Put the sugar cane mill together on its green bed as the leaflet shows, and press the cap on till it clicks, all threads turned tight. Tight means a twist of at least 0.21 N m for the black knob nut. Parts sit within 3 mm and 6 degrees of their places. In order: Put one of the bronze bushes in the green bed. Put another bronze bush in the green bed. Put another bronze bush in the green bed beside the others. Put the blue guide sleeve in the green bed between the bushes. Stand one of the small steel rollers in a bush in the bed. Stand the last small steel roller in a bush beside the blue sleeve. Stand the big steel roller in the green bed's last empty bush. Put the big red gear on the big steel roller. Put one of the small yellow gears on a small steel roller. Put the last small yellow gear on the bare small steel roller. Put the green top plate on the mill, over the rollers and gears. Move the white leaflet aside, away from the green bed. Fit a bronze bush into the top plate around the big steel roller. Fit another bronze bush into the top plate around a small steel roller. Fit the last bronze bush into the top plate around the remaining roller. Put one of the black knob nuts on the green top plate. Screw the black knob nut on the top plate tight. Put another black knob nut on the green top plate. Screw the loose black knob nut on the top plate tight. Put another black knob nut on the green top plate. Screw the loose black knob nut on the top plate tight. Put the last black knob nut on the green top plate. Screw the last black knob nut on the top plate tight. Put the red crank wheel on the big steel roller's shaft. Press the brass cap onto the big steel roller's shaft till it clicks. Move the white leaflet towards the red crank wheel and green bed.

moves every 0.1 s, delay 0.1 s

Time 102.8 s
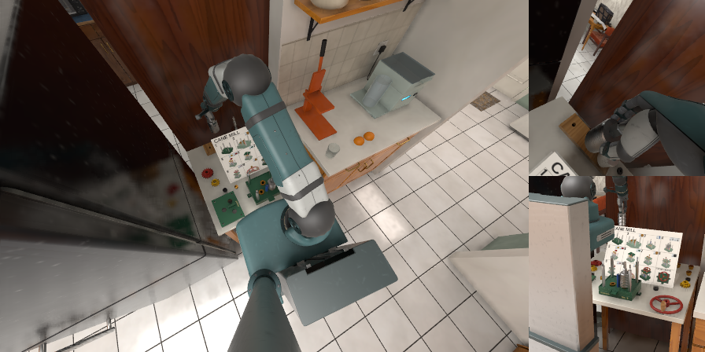C564 R436666409501600498444502583040t516518625i524573625m506573625e494558330

R516465494
R511476497
R505487499
hold
hold
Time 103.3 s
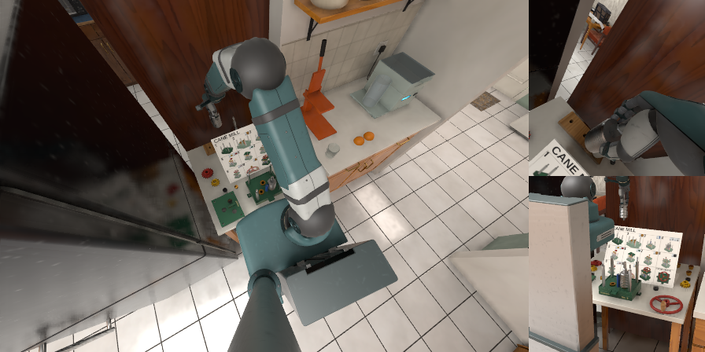C564 R441656407502600497445503583040t516518625i524573625m506573625e498552326

hold
B496500500
B483500500
B467500500
R502495495 B455500500
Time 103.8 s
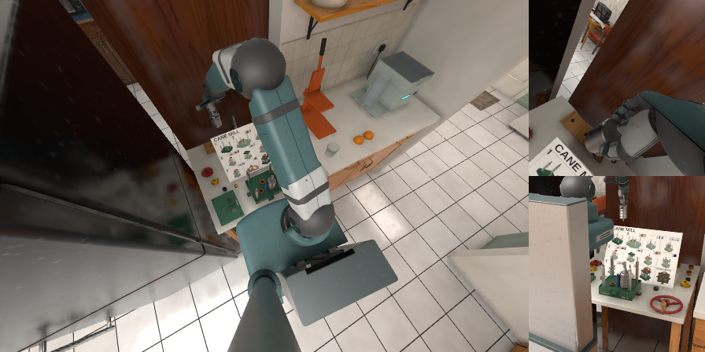C564 R441657406502600497445504583040t516518625i524573625m506573625e499552324

B451500501
B455500501
B467500500
hold
hold
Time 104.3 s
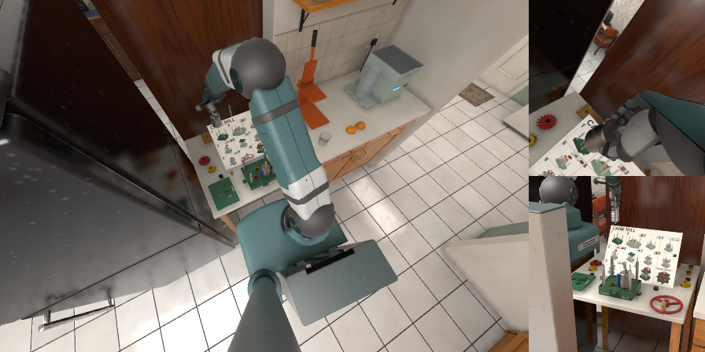C564 R441656407502600498445503583040t516518625i524573625m506573625e498552328

hold
hold
hold
hold
hold
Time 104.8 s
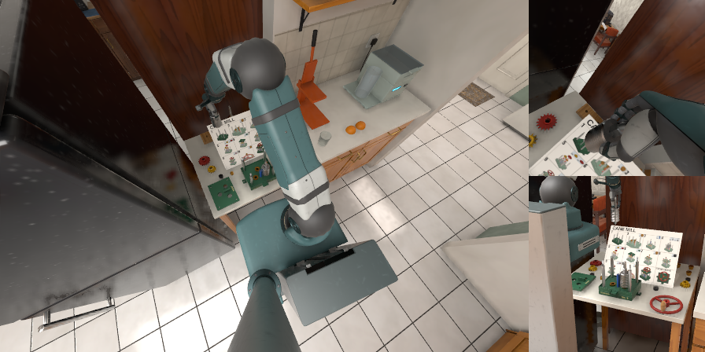C564 R441656407502600498445503583040t516518625i524573625m506573625e498552326

hold
hold
hold
R508502492
R516508484500501500500
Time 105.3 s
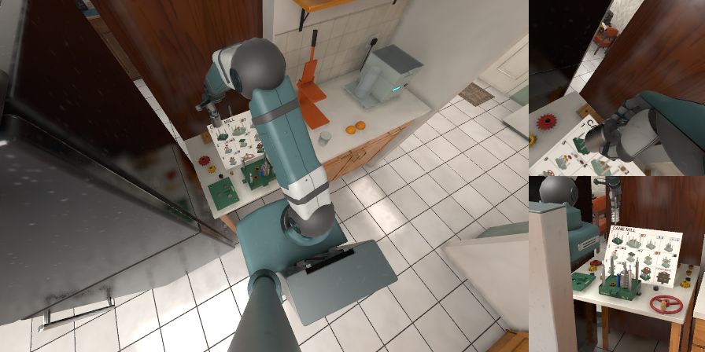C564 R442657406502600498445503584040t516518625i524573625m506573625e499552326

R526514475500502500500
R532517470500502500500
R535519467500503500500
R535520467499503500500
R534520468499503500500
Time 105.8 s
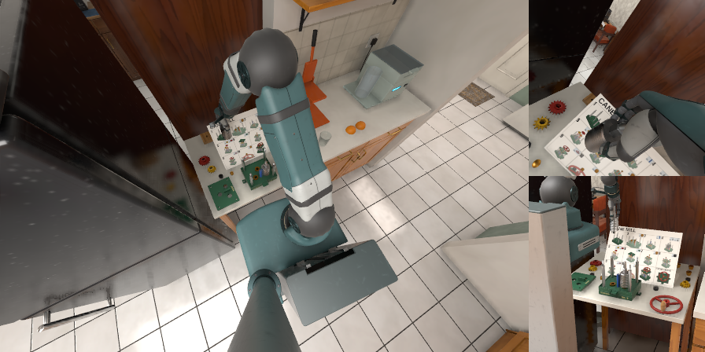C564 R455666393501600498448502586040t516518625i524573625m506573625e503547322

R535520467500503500500
R535519467500503500500
R535518466499503499500
R535518466499503499500
R535519467500504500500
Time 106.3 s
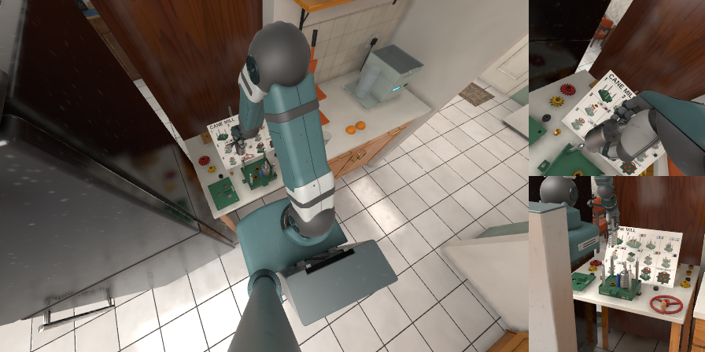C564 R473677376501600497453503588040t516518625i524573625m506573625e507544320

R533524469500504500500
R529529473499504499500
R521534481
R512535489
R506532495500501500500
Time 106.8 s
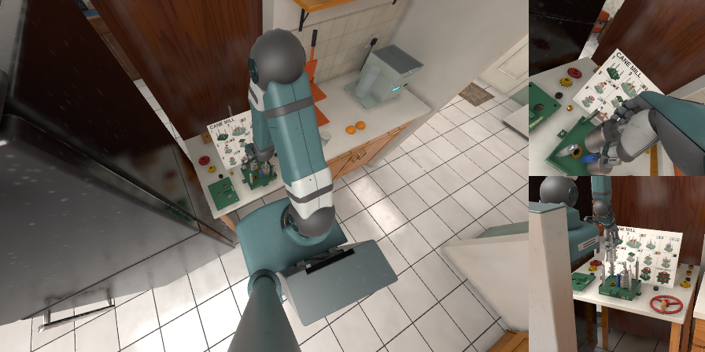C564 R486692363501600497458503591040t516518625i524573625m506573625e506550328

R502525499
R501515500
R500507500
hold
R500499499
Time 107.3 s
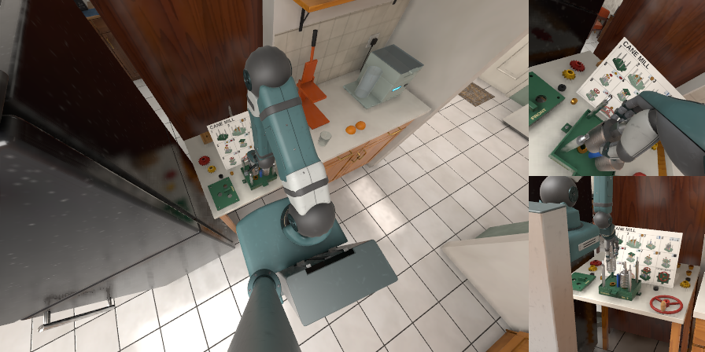C564 R487703362501600497459503591040t516518625i524573625m506573625e503561337

hold
hold
hold
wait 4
R500503501
R500508501t501530492
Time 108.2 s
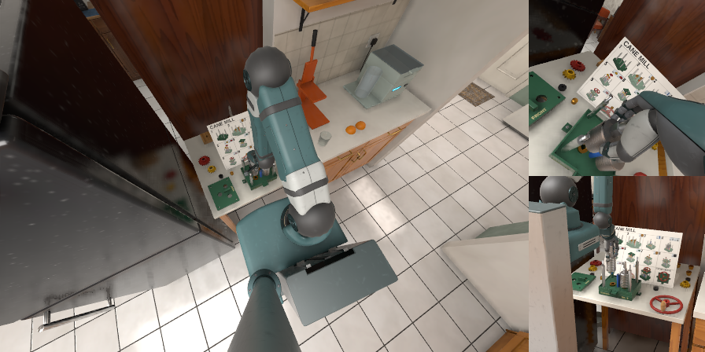C564 R487704362501600497459503591040t516518625i524573625m506573625e502562338

R500514501
R500517500
R502517500
R502515501
R503512501
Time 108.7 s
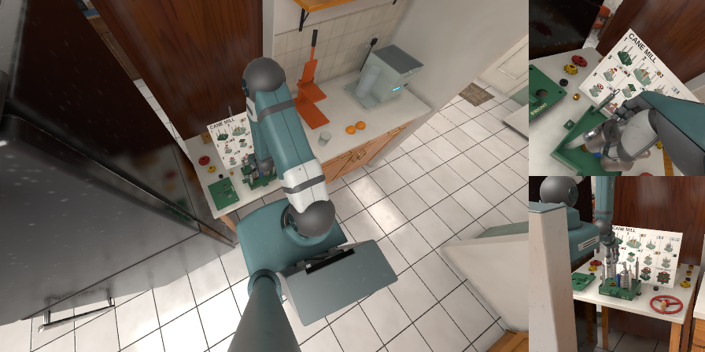C564 R488713363501600497459503591040t515518625i524573625m506573625e500571344

R502509500500501500500
R501506500
R501504500
R501504500t503530492
R500504500
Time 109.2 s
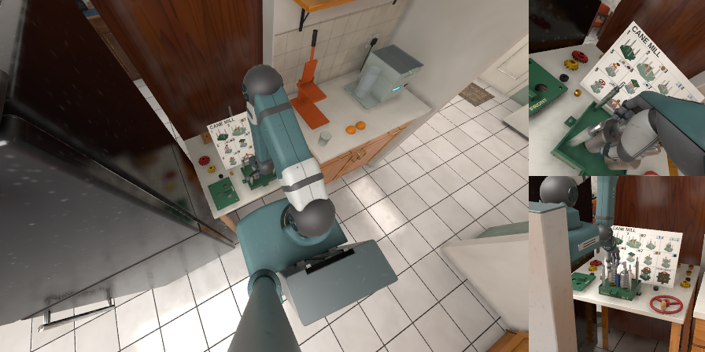C564 R488717363501600497460503591040t515518625i524573625m506573625e500575346

R500504499
R500504499
R500503499
R500503500
R500502499
